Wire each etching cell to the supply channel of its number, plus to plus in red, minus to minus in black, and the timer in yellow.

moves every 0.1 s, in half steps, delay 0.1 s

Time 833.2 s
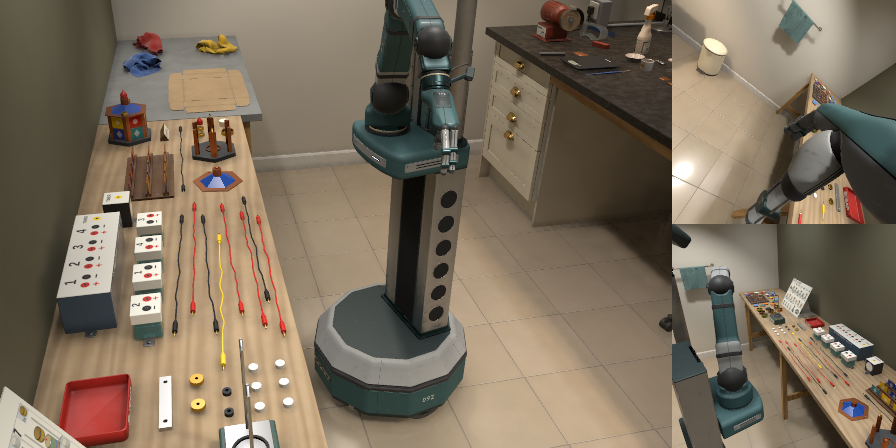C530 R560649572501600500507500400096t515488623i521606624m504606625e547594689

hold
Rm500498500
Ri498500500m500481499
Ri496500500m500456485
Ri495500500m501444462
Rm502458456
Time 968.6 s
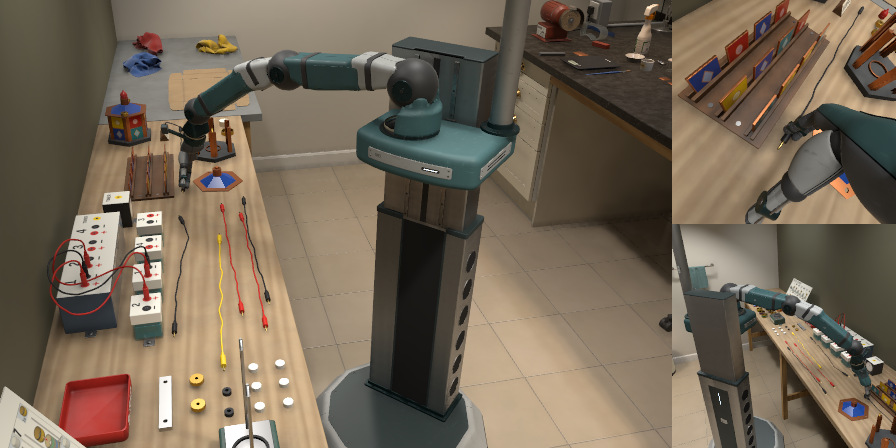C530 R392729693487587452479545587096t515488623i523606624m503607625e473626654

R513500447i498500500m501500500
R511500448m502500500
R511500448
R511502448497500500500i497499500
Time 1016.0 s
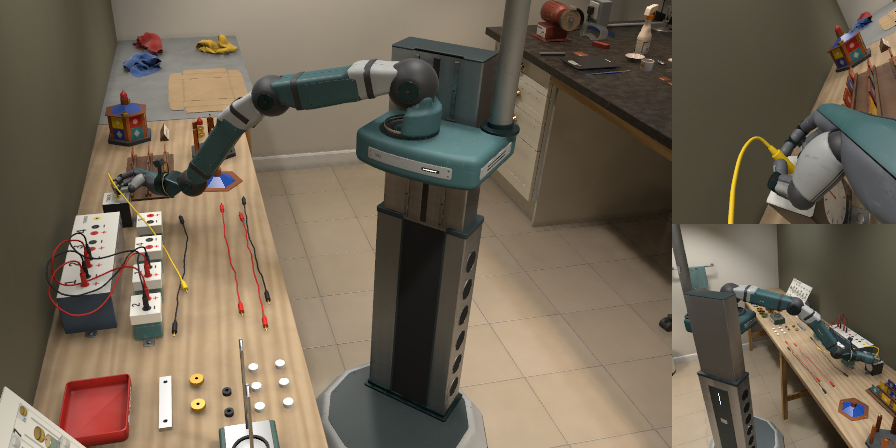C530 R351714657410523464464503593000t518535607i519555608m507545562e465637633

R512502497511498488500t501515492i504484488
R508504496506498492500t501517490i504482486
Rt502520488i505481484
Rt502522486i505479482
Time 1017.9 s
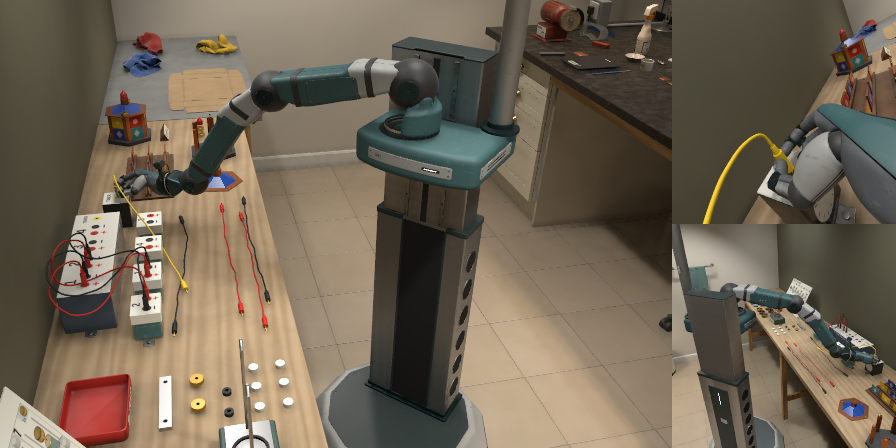C530 R353716657412530464462499593000t517535607i519555609m507545562e465636633

R506528495
R504524495
R506522495
R509526494t503524483i505477481
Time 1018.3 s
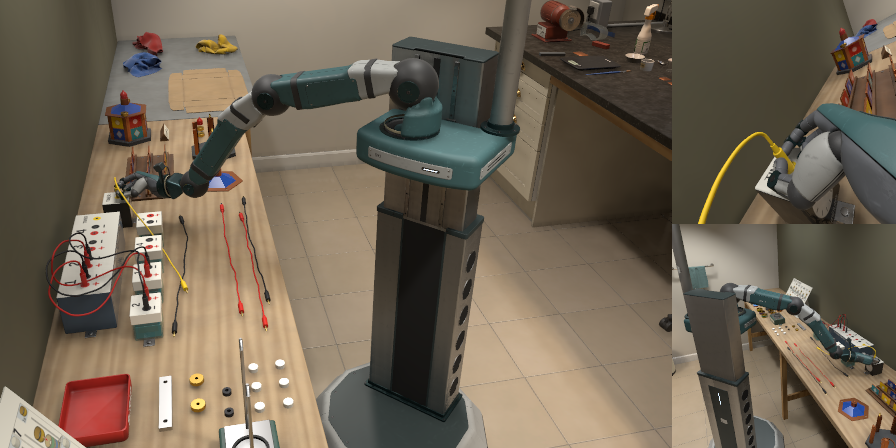C530 R353718656412530464462499593000t518536606i519556609m507545562e465638633

R511526496
R512528501
R509528502
R506528502t502521487i504480485
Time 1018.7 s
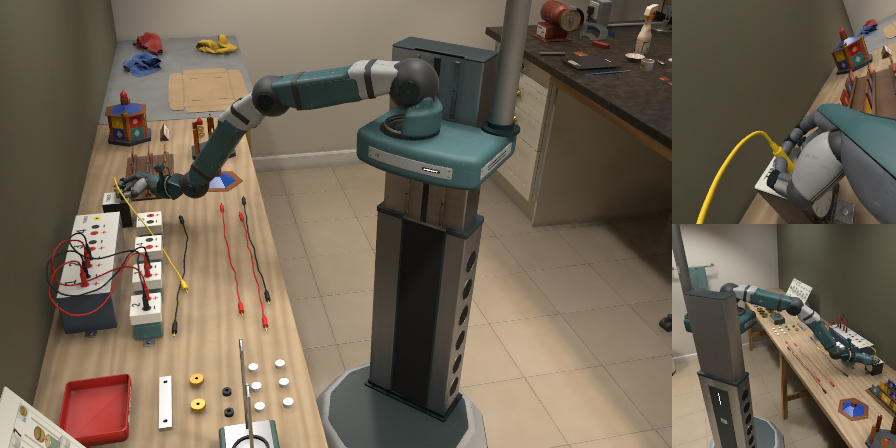C530 R353718656412530464462499593000t519536606i519556609m507545562e466639633

R504518501t500509495i501490494
R503506502t499499500i500501500
R502500501t499497500i500503500
R502494501t499496501i500505500
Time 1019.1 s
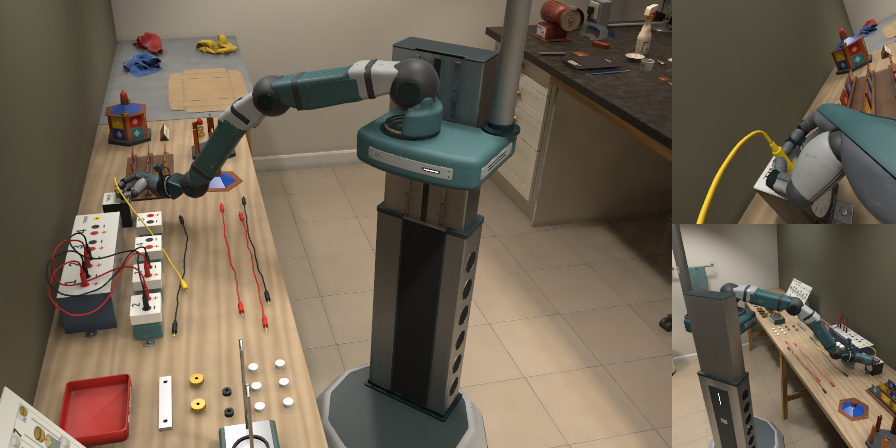C530 R353718657412531464462500593001t520534606i518557609m507545562e465637633

R515486506499502502500t499492501i500509499m500499505
R533476513500504500500t498492501i499507499m500499506
R548462513503502492500t499498500i499504499m500500506
R552448507506500485500t499502499m499500506
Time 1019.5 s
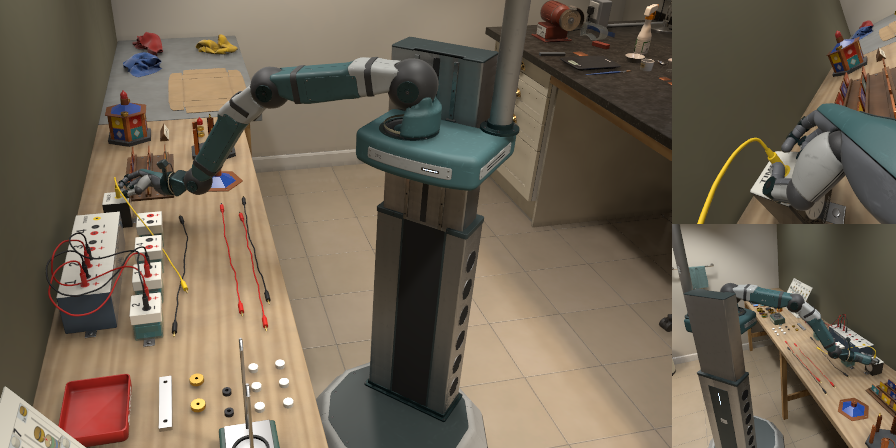C530 R358715659412532466464500593013t518526607i518565608m507544567e465627635

R550436500511496476500m499500506
R544430491513494470500
R542428487513490467500i500499500m500500502
R542430487513490467500i500499500m500500501
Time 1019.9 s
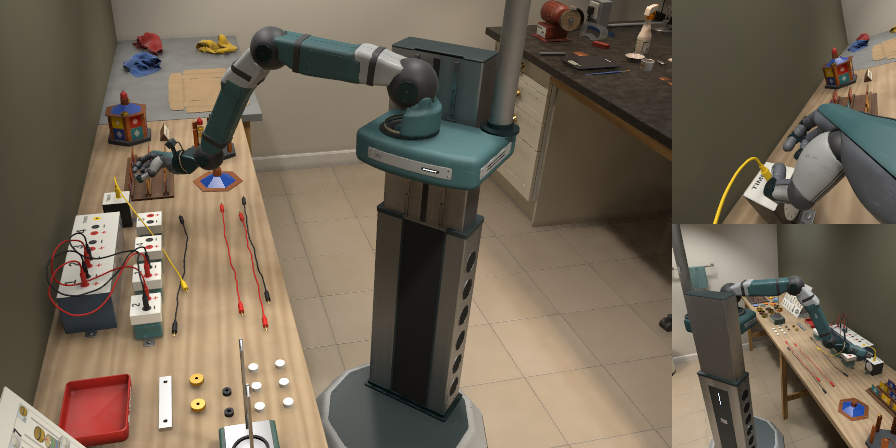C530 R368702659420550467461499592011t518529606i517565608m506544573e468601636

R529450492510492477500
Rm500500501
R500498497501498496500
hold
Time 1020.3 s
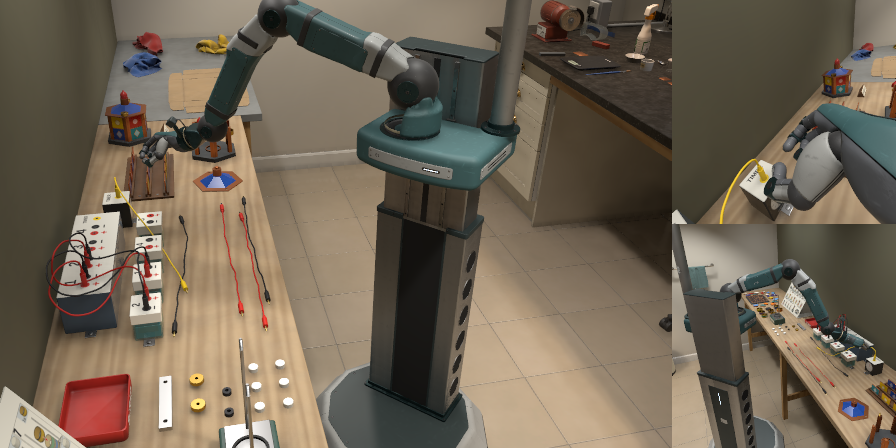C530 R374694658429561466457500590010t518529606i518565608m506543574e471591635

hold
hold
hold
R538482486504498495500
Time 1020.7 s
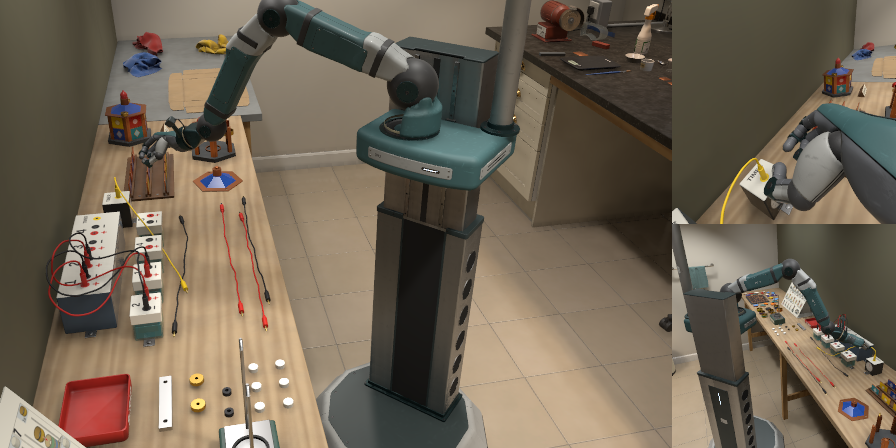C530 R374694657429562466457500590010t518529606i518565608m506543574e471591635

R575468467507492490500
R587476445511486488500
R578498426512482484500
R565518414513478482500
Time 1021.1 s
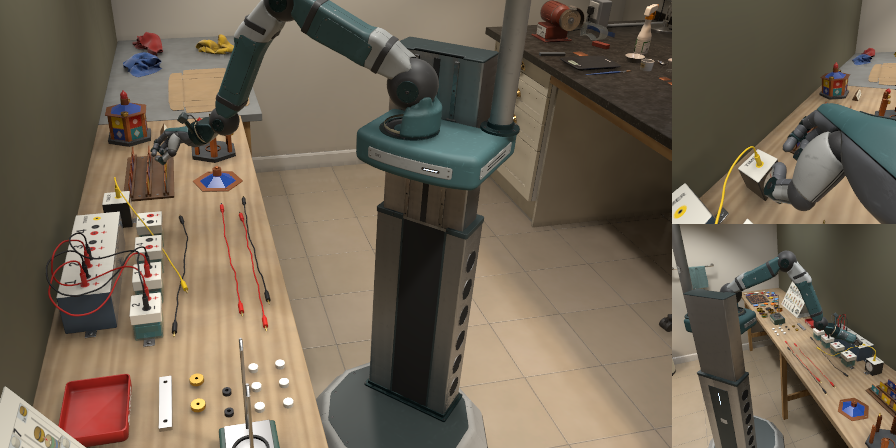C530 R388690650436568466451498587010t518529606i518565608m506543574e477578631

R559526409513476482500
R559528406513474482500
R557526408514472485500
R555530408514470485500
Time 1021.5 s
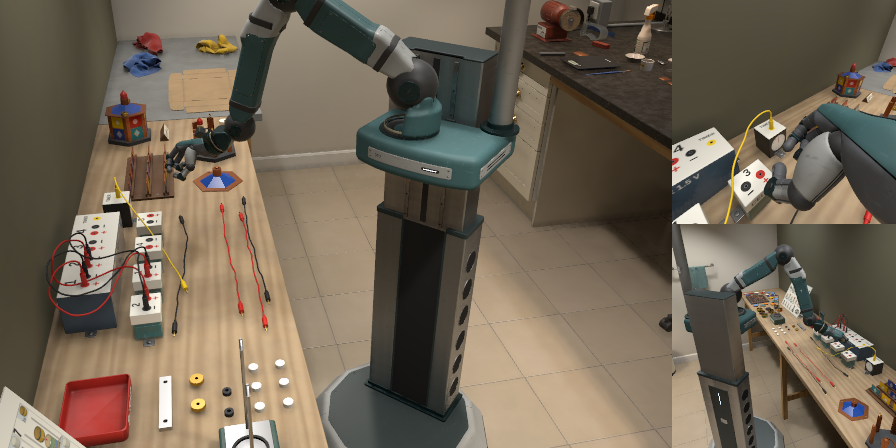C530 R402696632451579463436496577010t518529606i518565608m506543574e477575624

R553532407514470485500
R549538406514468485500
R541546406512468487500
R528560411512468487500
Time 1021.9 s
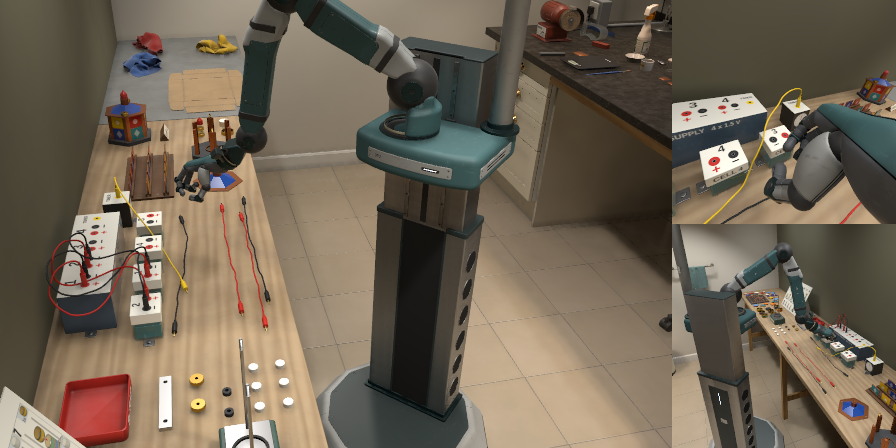C530 R413704613468587463420496560010t518529606i518565608m506543574e475576615

R516572416511470488500
R504582422510474490500
R493586430509476492500
R488588433508476493500
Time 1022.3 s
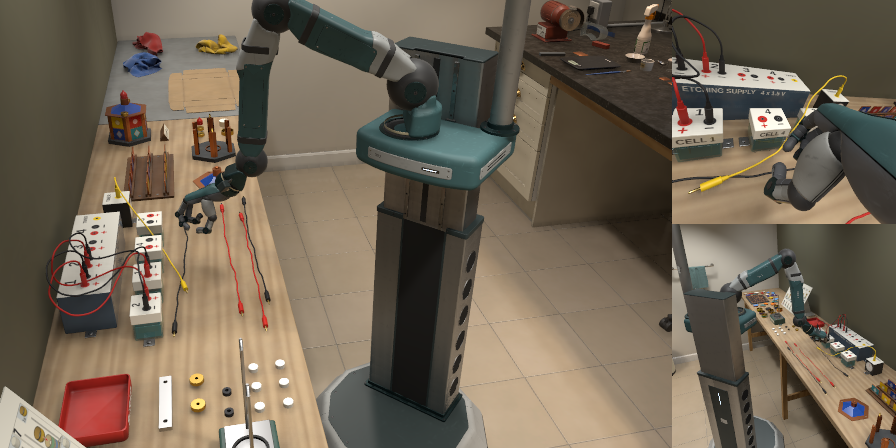C530 R417720596483592465409499542010t518529606i518565608m506543574e468588605

R488584440508480496500
R493554462504488498500
R498518486501496498500
hold
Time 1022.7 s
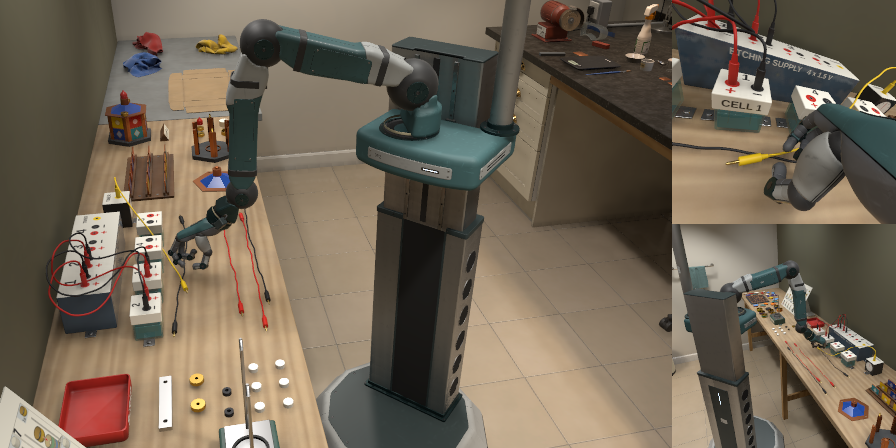C530 R415734587489594467405500531010t518529606i518565608m506543574e465599600

R500498500
R498502496t500497500i500503500
R496512482500496500500
R493524470500492500500
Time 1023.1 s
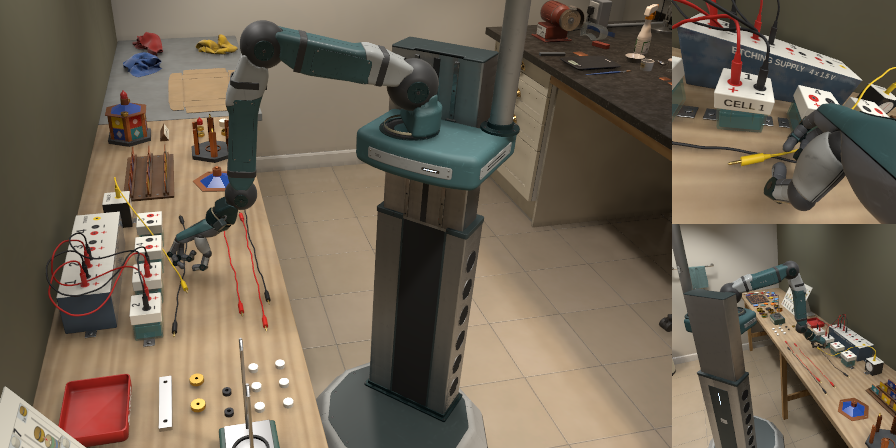C530 R414734586490594467405500530012t518528606i518566608m506543574e465600599

R492530464500492500500
R491528468500494500500
R496526482
R499524494
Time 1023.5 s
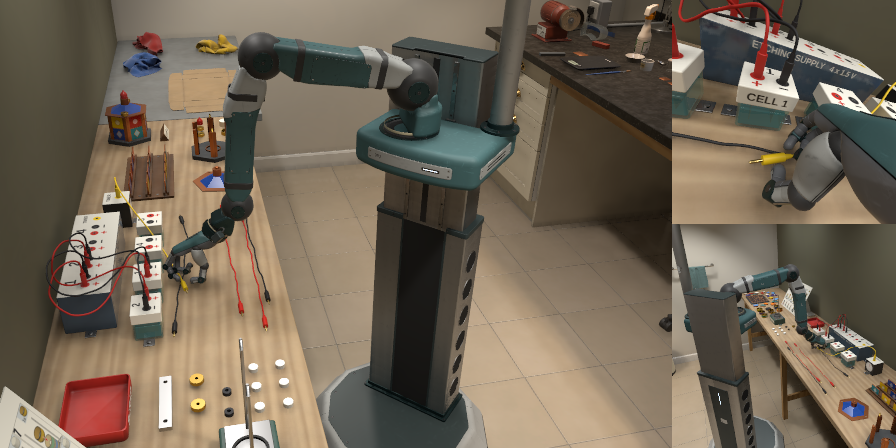C530 R413740579492594467403500525014t518527606i518568608m506544574e464606596

hold
hold
R501506498500500500500t500504501i500496501
hold
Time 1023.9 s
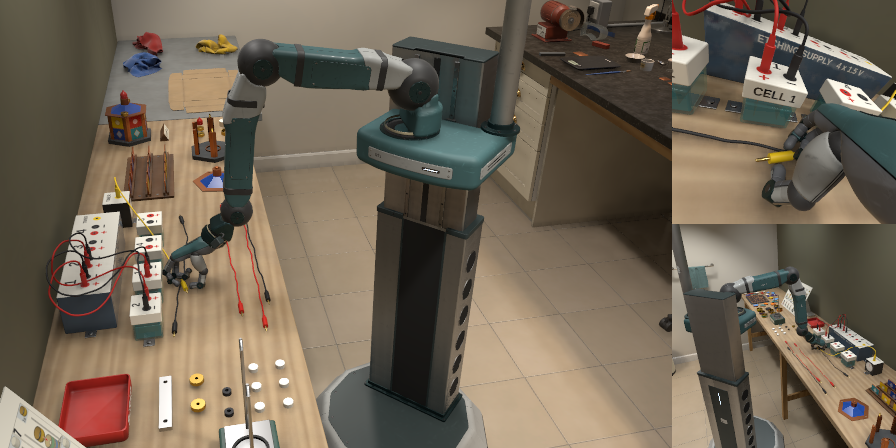C530 R413742579491594467403500525014t518527606i518567607m506544574e463607595

Ri500495501
R502508501t499503500i500495500
Ri500495500
Rt499498500i500495500
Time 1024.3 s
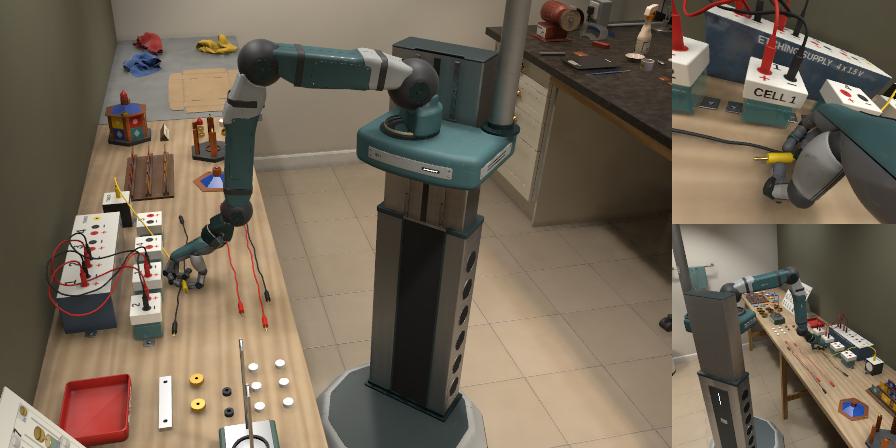C530 R413742579491594467403500525008t518530606i518562608m506544574e463607595

Ri500495500
hold
Ri500496501
Ri500500501
